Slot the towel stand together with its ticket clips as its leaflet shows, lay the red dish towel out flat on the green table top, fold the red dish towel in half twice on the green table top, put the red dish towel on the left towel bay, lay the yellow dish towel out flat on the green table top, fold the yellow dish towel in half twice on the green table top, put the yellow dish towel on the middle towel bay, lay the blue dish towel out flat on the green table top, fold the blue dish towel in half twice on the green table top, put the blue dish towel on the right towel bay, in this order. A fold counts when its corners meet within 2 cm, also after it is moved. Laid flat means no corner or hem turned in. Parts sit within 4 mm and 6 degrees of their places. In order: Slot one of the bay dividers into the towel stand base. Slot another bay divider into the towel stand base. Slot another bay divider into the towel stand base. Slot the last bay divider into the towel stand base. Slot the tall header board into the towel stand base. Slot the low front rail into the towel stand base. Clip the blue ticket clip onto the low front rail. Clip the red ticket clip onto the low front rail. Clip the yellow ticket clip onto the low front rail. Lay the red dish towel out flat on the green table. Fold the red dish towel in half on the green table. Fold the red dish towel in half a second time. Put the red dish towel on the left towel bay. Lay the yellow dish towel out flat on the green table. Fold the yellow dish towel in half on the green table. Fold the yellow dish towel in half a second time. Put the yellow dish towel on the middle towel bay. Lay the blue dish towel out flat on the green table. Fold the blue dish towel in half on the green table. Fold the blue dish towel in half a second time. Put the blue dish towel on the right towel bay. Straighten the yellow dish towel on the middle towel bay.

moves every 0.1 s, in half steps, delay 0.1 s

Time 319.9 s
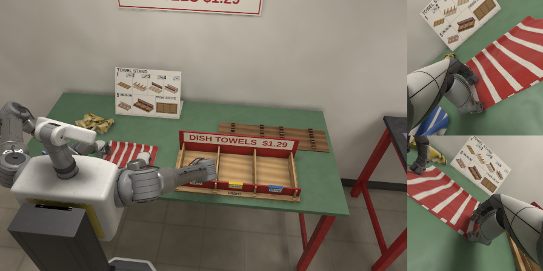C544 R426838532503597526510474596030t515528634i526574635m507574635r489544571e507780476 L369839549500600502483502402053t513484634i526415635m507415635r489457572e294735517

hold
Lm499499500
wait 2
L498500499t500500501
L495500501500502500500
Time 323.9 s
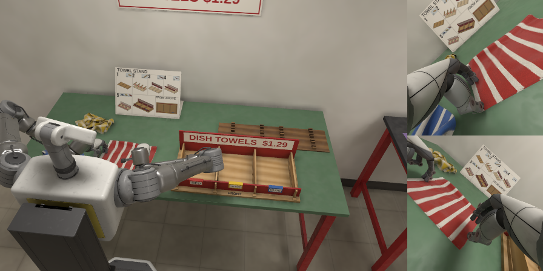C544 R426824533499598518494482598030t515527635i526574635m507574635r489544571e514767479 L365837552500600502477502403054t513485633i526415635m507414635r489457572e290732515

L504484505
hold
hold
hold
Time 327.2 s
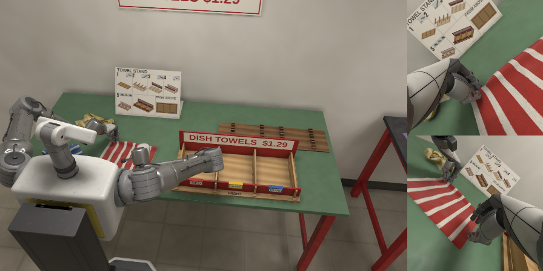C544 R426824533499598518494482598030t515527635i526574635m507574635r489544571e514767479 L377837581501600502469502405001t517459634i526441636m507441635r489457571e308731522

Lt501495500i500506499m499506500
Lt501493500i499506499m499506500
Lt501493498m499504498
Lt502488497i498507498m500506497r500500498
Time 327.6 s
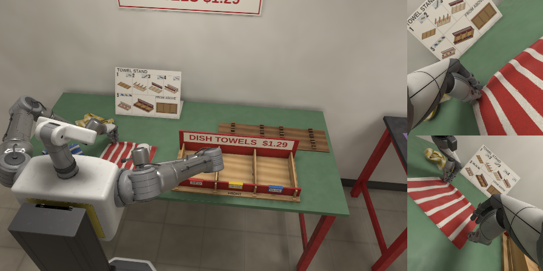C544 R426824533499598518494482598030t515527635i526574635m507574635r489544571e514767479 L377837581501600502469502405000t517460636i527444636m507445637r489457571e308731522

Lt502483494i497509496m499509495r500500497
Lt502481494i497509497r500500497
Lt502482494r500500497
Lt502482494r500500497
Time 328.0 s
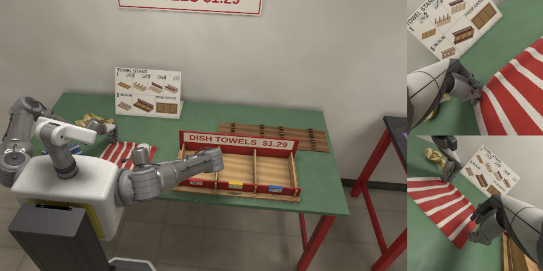C544 R426824533499598518494482598030t515527635i526574635m507574635r489544571e514767479 L377837581501600502469502405000t517459636i527445636m507446636r489457569e308731522

Lt502482494r500500497
Lt502482494r500500497
Lt502482494r500499497
L499496497t502482494r500499497
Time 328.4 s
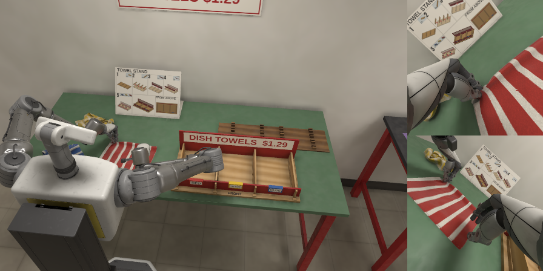C544 R426824533499598518494482598030t515527635i526574635m507574635r489544571e514767479 L377837581501600502469502405000t517459636i526446636m506447636r489456565e308731522

L499492497t502482494r500499497
L499486497t502483495r500499498
L499478497t502484495
L499474497t502484495r500498499
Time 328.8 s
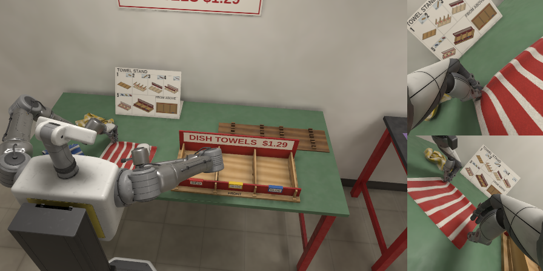C544 R426824533499598518494482598030t515527635i526574635m507574635r489544571e514767479 L377836581501600502469502405000t517457635i527446636m506451634r489455561e307730522

L500474496t502484495
L500480496t502484495
L499484497t502484495
Lt502484495
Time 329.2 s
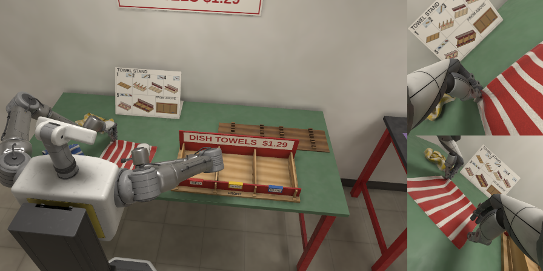C544 R426824533499598518494482598030t515527635i526574635m507574635r489544571e514767479 L377831581501600502469502405000t517457636i527445636m506451634r489453560e306726522

Lt502484495
Lt502484495
Lt502484494
Lt502485494
L500498500t502485494
L499500502t502485495
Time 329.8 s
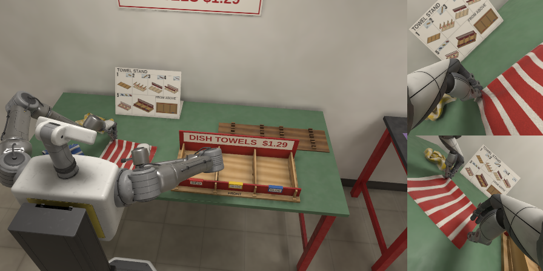C544 R426824533499598518494482598030t515527635i526574635m507574635r489544571e514767479 L377830581501600502469502405000t517457635i527445636m506451634r489453560e306726522

L500502504503498499500t502484495
L498506508503494499500t502484495
L498508508500494500500t502484495
L497510505500494500500t502485495
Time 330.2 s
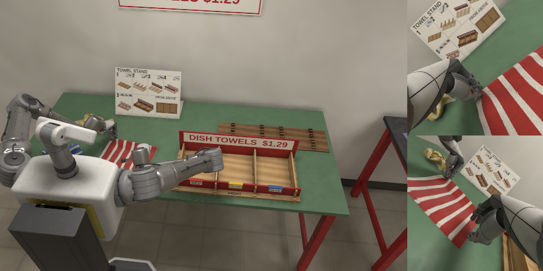C544 R426824533499598518494482598030t515527635i526574635m507574635r489544571e514767479 L376832582501600503471503404000t517457635i527445636m506451634r489453560e306727522

L498512503t502485495
L499512502500496500500t502485495
L498508499500496500500t502485495
L498506499t502485495
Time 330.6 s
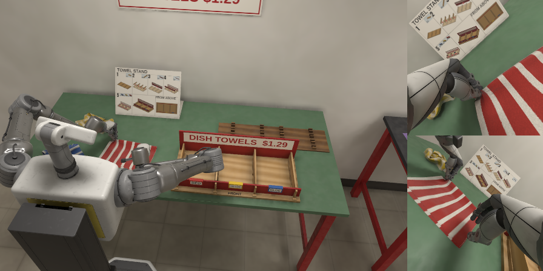C544 R426824533499598518494482598030t515527635i526574635m507574635r489544571e514767479 L376834584501600502474502403000t517456635i527445636m506451634r489453560e308730523

Lt502485495
Lt502485495
Lt502485495
Lt502485495
Lt502485495
L499498497t501490496i498505498m501498500r500501502
L499498497500498500500t499503498i500491501m501486501r500502505
Lt498514499i499485500m501478502r500503509e510498503
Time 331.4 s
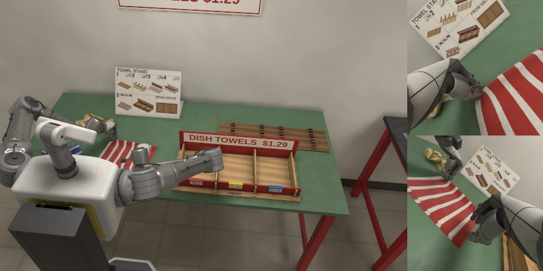C544 R426824533499598518494482598030t515527635i526574635m507574635r489544571e514767479 L376835584501600502475503403000t517456635i527444636m506450634r489454561e308731523

Lt497517500i500483499m501481502r500502508
Lt498514500i499487499m500486501r500501506
L499498497t499506500i499494499
hold
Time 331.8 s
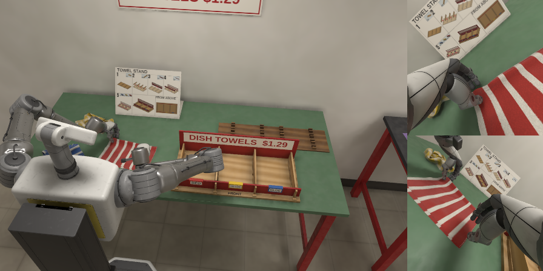C544 R426824533499598518494482598030t515527635i526574635m507574635r489544571e515767479 L376835584501600502476503403028t515472634i526427635m507428636r489456570e308730523

hold
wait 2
L499492497t500502500i500498501m500498500
L499486497t499506500i500494501m500494500
L501476498t499509500i500491500m500491500
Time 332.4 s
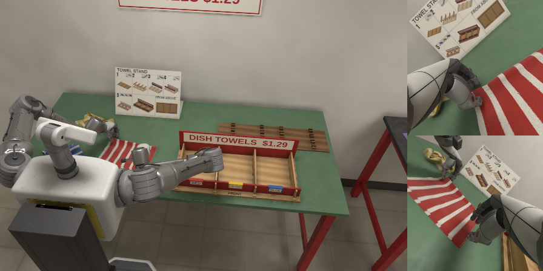C544 R426824533499598518494482598030t515527635i526574635m507574635r489544571e515767479 L376835583501600502476502403030t515473634i525426635m507426636r489456571e308730523

L501470498499502502500t498510500i500490500m500491500
L502466497499508502500
L504466493500512500500
L507472492500520500500
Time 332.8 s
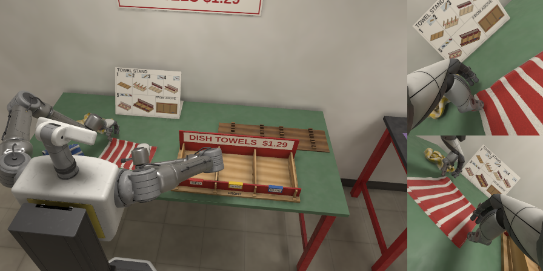C544 R426824533499598518494482598030t515527635i526574635m507574635r489544571e515767479 L376829583500600502473502404051t513483634i525415636m507416636r489456571e307725523

L510476490500526500500e498480499
L511480488500530500500e498482499
L511480488500530500500e498484499
L510482487500530500500e503482499
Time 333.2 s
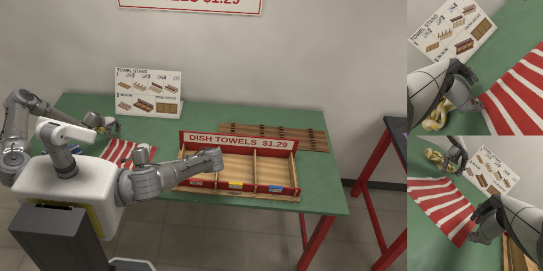C544 R426824533499598518494482598030t515527635i526574635m507574635r489544571e514766479 L378825582500600502459502409053t513484634i525414636m507415636r489456571e306720522

L509482489500532500500e503484499
L511482488498532499500
L513480489498530499500
L510484487500528500500
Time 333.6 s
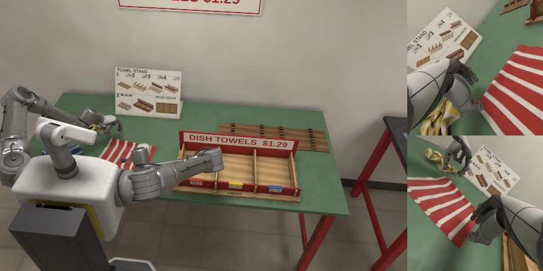C544 R426824533499598518494482598030t515527635i526574635m507574635r489544571e514767479 L381821580501600502437502423053t513484634i525414636m507415636r489456571e305716521

L508484491500526500500
L506486494498518499500
L506492494498512499500
hold
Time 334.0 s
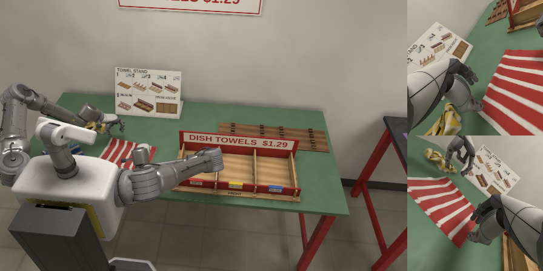C544 R426824533499598518494482598030t515527635i526574635m507574635r489544571e514767479 L383818578501600502424502435053t513484634i525414636m507415636r489456571e306713521

hold
hold
L496500495500496500500t501494500i500504500m500504500
L492502491499492502500t501493500i500507500m500508500
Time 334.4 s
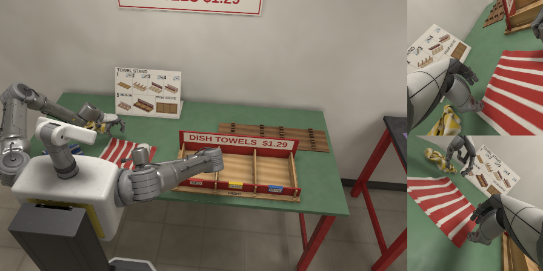C544 R426824533499598518494482598030t515527635i526574635m507574635r489544571e514767479 L383817578501600501422502437053t513484634i525414636m507415636r489456571e306713521

L487508483496484502500t501493500i500510500m500510500
L481512477494478503500t501495500i500506500m500506500
L477514475493472505500t501496500i500506500m500504500
L474516473492470507500t501496500
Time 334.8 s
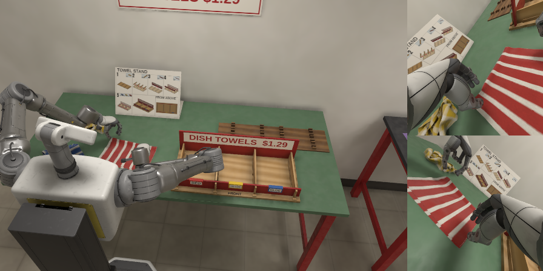C544 R426824533499598518494482598030t515527635i526574635m507574635r489544571e514767479 L380820574500600498431498428036t514476634i525424636m507424636r489456571e305712521

L475516472492470507500t500497499i500503499m500503499
L474516473492470507500t501492498i500505498m500505498r500500498
L474518473492468507500t500499500i501500500m500501500r500500501e496508500
L475518472493468505500m500499501r500500501e489518499
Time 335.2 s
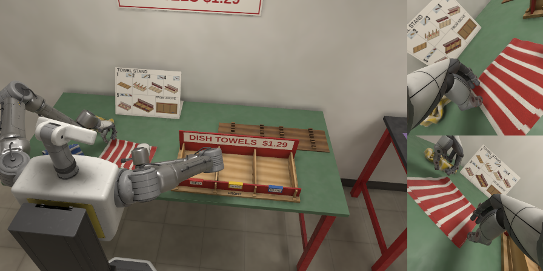C544 R426824533499598518494482598030t515527635i526574635m507574635r489544571e514767479 L374824568497600491450490414025t515470633i525429635m507429634r489456570e305711521

L475518472494472506500i500497501r500500501e485526498
L477518475494476506500
L484520484495482504500
L491524488496488502500
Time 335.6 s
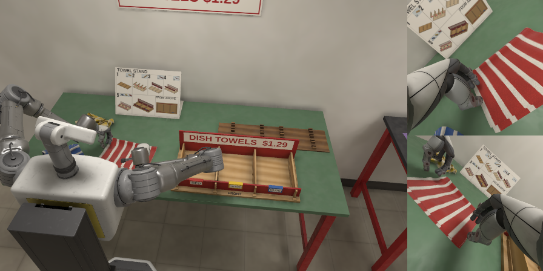C544 R426824533499598518494482598030t515527635i526574635m507574635r489544571e514766479 L369828563496599485469484406029t515472634i525426636m507427636r489456571e301715520

L497524494
L498524496499498502500
L499522497
L501518498
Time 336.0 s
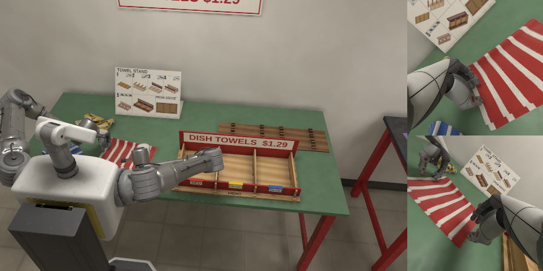C544 R426824533499598518494482598030t515527635i526574635m507574635r489544571e514767479 L368833562495598483473482405029t515472634i525426636m507427636r489456571e301719520

L499514497
L499508497
hold
hold
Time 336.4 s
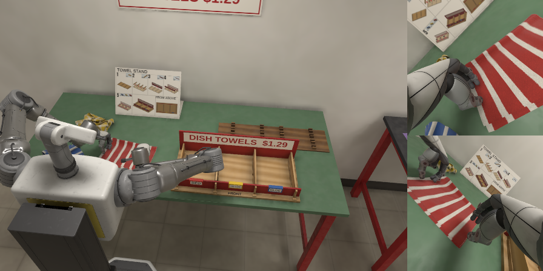C544 R426824533499598518494482598030t515527635i526574635m507574635r489544571e514767479 L368836562495598483473482405029t515472634i525426636m507427636r489456571e302723521

hold
L500500500
hold
L502502501
L501502503
L502500504
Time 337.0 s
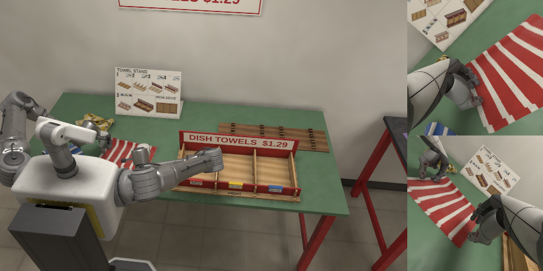C544 R426824533499598518494482598030t515527635i526574635m507574635r489544571e514767479 L368837562495598483473483405029t515472634i525426636m507427636r489456571e302723521

L502498504
L501498505
L501500505
L501500505
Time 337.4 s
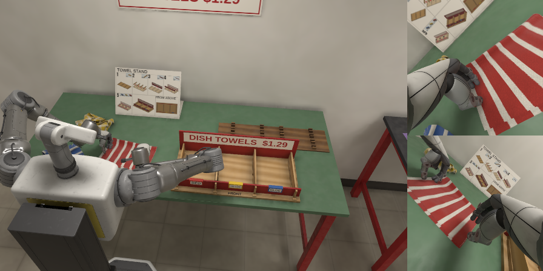C544 R426824533499598518494482598030t515527635i526574635m507574635r489544571e514767479 L369837564495598483472483405029t515472634i525426636m507427636r489456571e303723521

L502498504
hold
hold
hold
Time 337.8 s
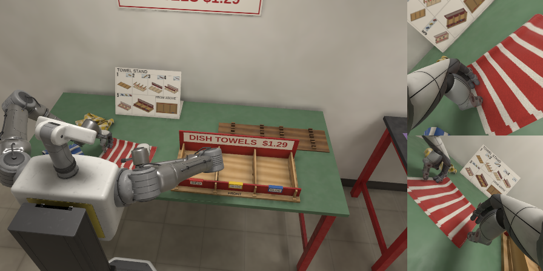C544 R426824533499598518494482598030t515527635i526574635m507574635r489544571e514767479 L369837565495598483472483405029t515472634i525426636m507427636r489456571e304723521

L498500499
L500500500
L501500503
L501498505e510500503
L501498505e510500503
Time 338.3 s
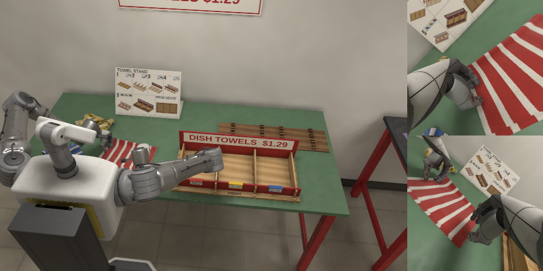C544 R426824533499598518494482598030t515527635i526574635m507574635r489544571e514767479 L369838566495598483472483405029t515472634i525426636m507427636r489456571e304724521

L501498505e510500503
L501498505e510502503
L502498504e510502503
Le510500503
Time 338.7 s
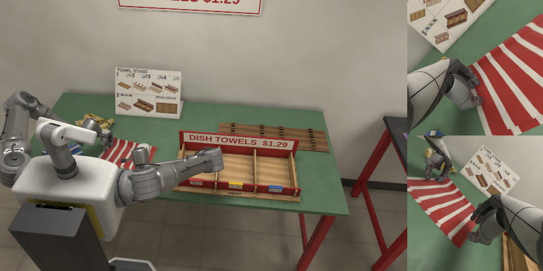C544 R426824533499598518494482598030t515527635i526574635m507574635r489544571e514767479 L370837567495598483472483405029t515472634i525426636m507427636r489456571e305723522

hold
hold
hold
L498496499
L498492499
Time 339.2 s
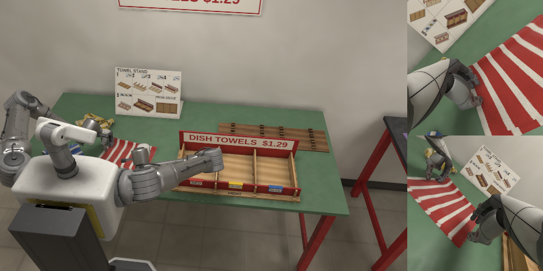C544 R426824533499598518494482598030t515527635i526574635m507574635r489544571e514767479 L370837568495598483472483405029t515472634i525426636m507427636r489456571e306723522

L499484497
L499480497
hold
hold
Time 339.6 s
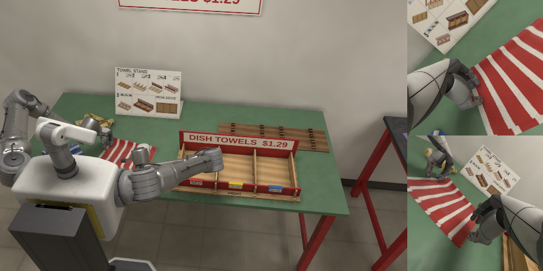C544 R426824533499598518494482598030t515527635i526574635m507574635r489544571e514767479 L370835568495598483472483405029t515472634i525426636m507427636r489456571e305721522

hold
L500488500503500499500t500501500i500499500m500498500
L502478501t499504500i500496500m500495500
L502478501503500499500t499508500i500492500m500492500
L501486503504502498500t498510500i500490500m500490500
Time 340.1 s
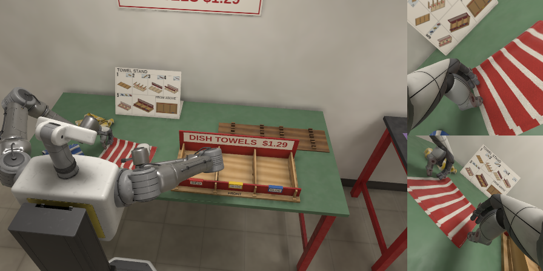C544 R426824533499598518494482598030t515527635i526574635m507574635r489544571e514767479 L370833568495599484472484405032t515473634i525425636m507425636r489456571e305720521

L500494504505502499500t498511500i500489500m500489500
L500496507506500497500t498511500i500489500m500489500
L499496509508500498500t498512500i500489500m500489500
L498496508508502498500t498512500i500489500m500489500
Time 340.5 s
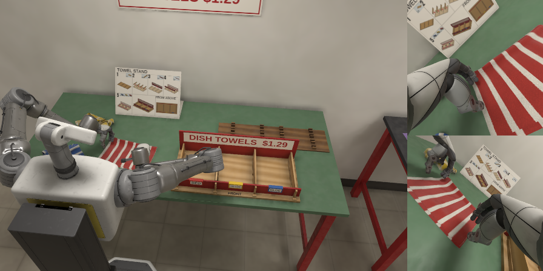C544 R426824533499598518494482598030t515527635i526574635m507574635r489544571e514767479 L370831570497599488471488405057t513486634i525412636m507412636r489456571e303720521

L500498507506502497500t498511500i500489500m500489500
L500498507506500497500t498511500i500489500m500489500
L500496507506500497500t498511499i500489499m500489499
L500496507508502498500t498510499i500493500m500489500e500508500
